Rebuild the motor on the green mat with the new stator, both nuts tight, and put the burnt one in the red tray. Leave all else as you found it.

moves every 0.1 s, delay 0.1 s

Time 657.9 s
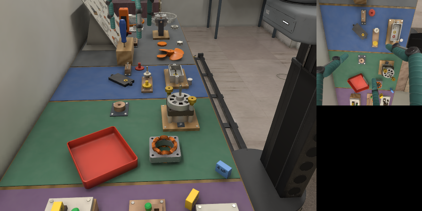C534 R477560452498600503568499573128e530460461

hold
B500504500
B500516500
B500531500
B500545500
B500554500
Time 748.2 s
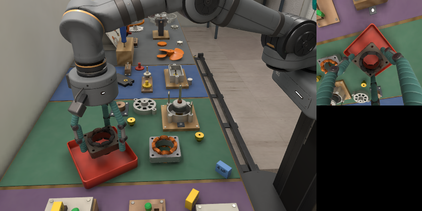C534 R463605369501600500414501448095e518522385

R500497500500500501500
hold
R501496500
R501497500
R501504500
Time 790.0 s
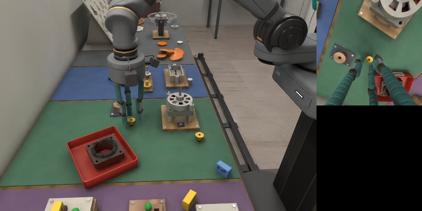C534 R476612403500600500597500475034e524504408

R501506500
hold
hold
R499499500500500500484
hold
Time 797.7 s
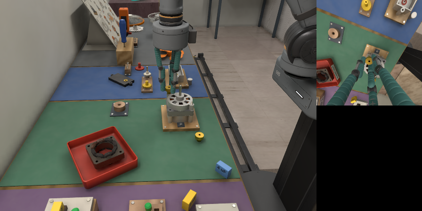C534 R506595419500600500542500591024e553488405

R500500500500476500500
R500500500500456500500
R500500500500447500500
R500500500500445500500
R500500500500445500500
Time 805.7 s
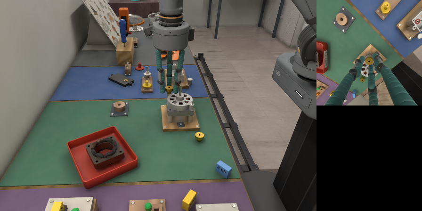C534 R506595419500600500505500600033e555492402

R500500500500445500500
R500500500500445500500
R500500500500444500500e500500500
R500500500500444500500
R500500500500445500500
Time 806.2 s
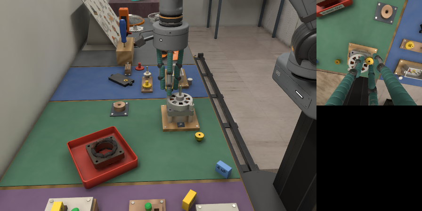C534 R506595419500600500411500545033e554491403

R500500501500445500500
R500500501500444500500
R500500500500445500500
R500500500500445500500
R500500500500444500500
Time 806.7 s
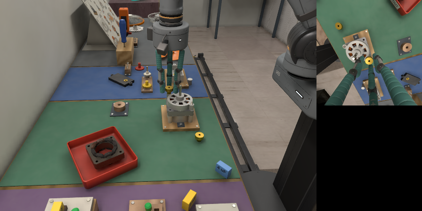C534 R506595419500600500416500446033e554489404

R500500500500445500500
R500500500500445500500
R500500500500445500500
R500500500500445500500
R500500500500445499500
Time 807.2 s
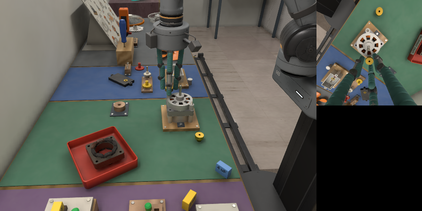C534 R506595419500600500504500400033e553487406

R500500500500444499500e499500501
R500500500500445500500
R500500499500445500500
R500500500500444500500
R500500501500444500500
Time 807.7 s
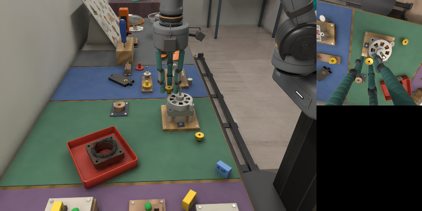C534 R506595419500600500588500453033e552486407

R500500500500445500500
R500500500500445500500
R500500500500446500500
R500500500500449500500
R500500500500453500500
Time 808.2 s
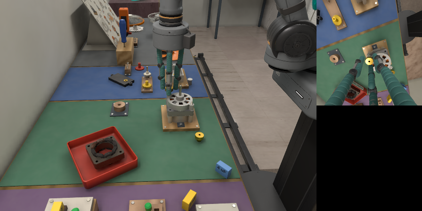C534 R506595419500600500586500552033e552485410

R500500501500465500486
R500500501500482500500
R500500500500507500500
R500500499500534500500
R500500500500551500500
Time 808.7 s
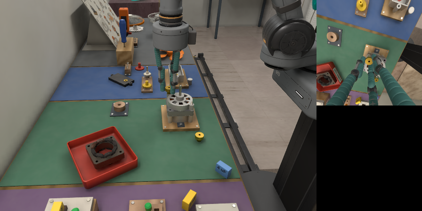C534 R506595419500600500550500586025e552484411

R500500500500555500500
R500500501500556500500
R500500501500556500500
R500500500500556500500
R500500500500556500500
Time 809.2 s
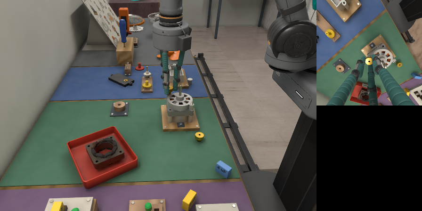C534 R506595419500600500600500500024e552485409

R500500500500556500500
R500500500500556500500
R500500500500555500500
R500500500500555500500
R500500500500556500500
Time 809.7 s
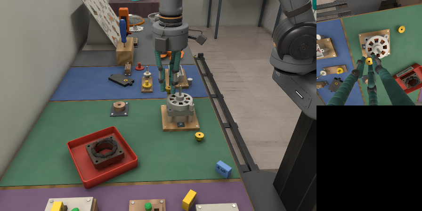C534 R506595419500600500550500414024e552486407

R500500500500556501500
R500500500500556501500
R500500500500556500500
R500500500500556500500
R500500500500555500500
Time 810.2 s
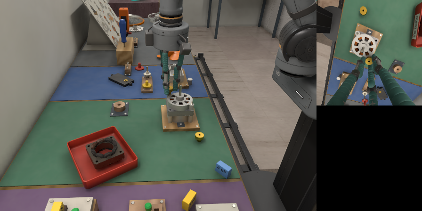C534 R506595419500600500450500413024e553488406

R500500500500555501500
R500500500500555501500
R500500500500556500500
R500500500500556500500
R500500500500556500500e503505496
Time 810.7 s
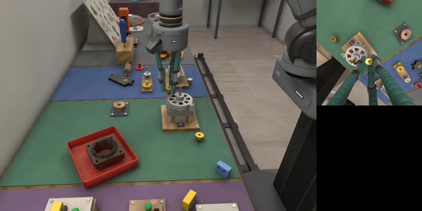C534 R506595419500600500400500499024e553489404

R500500500500555500500
R500500500500555501500
R500500500500556501500
R500500500500556500500
R500500500500556500500
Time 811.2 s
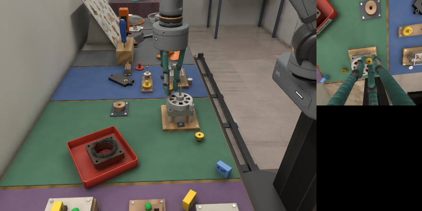C534 R506595419500600500448500586024e554491403

R500500500500555500500
R500499500500556500500
R500499500500544500500
R500499500500522500500
hold
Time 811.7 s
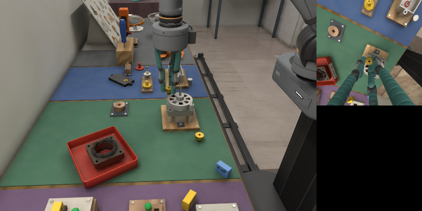C534 R506595419500600500542500591024e555492402

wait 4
R500498500
hold
hold
R500498500500499500510
R500498500500494500509
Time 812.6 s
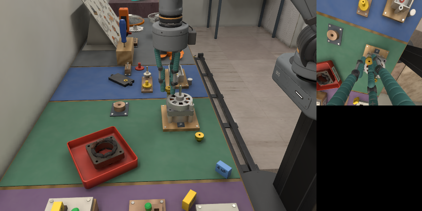C534 R506595419500600500546500589024e555492402

R500498500500476500500
R500501500500457500500
R500501500500448500500
R500500500500446500500
R500500500500445500500
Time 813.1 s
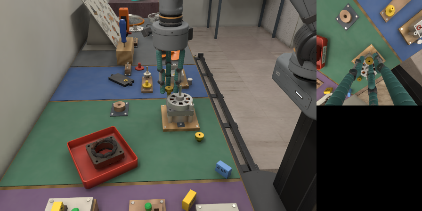C534 R506595419500600500484500599033e554491403

R501500500500445500500
R500500500500445500500e500500500
R500500500500446500500
R500500500500446500500
R500500501500446500500
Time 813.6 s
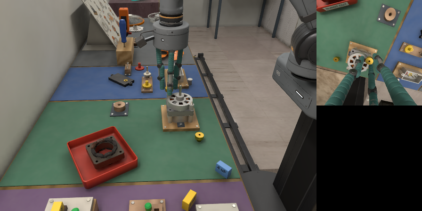C534 R506595419500600500407500537033e554490403

R500500501500445500500
R501500500500445500500
R500500499500446500500
R500500500500446500500
R500500500501446500500
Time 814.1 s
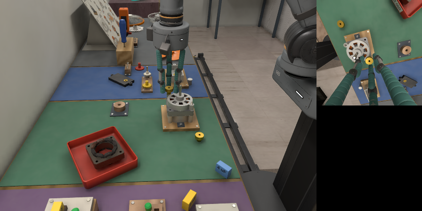C534 R506595419500600500414500449033e553488405

R500500500500446500500
R500500500500445499500
R500500500500446499500
R500500500500446500500
R500500500500446500500
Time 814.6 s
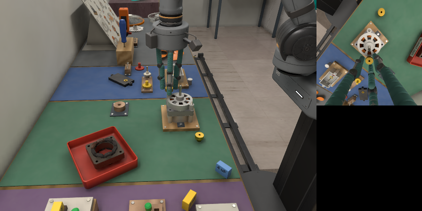C534 R506595419500600500499500400033e553487406

R500500500500446500500e500500501
R500500500500445500500
R500500500500445500500
R500500501500446500500
R500500501500446500500
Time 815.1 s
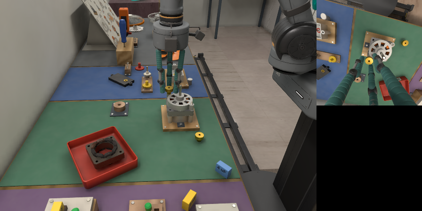C534 R506595419500600500590500455033e552486408

R500500500501445500500
R500500500501445500500
R500500500500446499500
R500500500500446499500
R500500500500448500500
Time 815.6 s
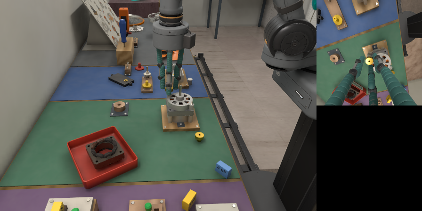C534 R506595419500600500590500544033e552484411

R500500500500462500500
R500500500500478500500
R500500500500484500500
R500500500499485500500
R500500500499485500500
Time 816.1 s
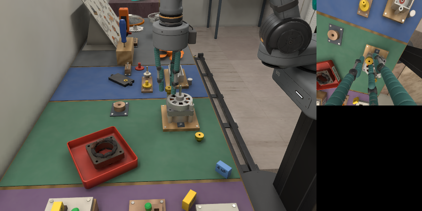C534 R506595419500600501543500590033e552484413

R500500502500486500500
R500500500500486500480
R501500498499490500500
R501500500499495500500
hold
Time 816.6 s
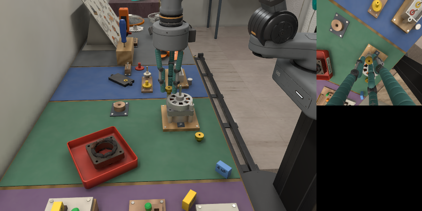C534 R506595419500600501521499598026e551483424

hold
R500500500499523500500e500500503
R500500500499546500500
R500500500500555500500
R500500500500556500500
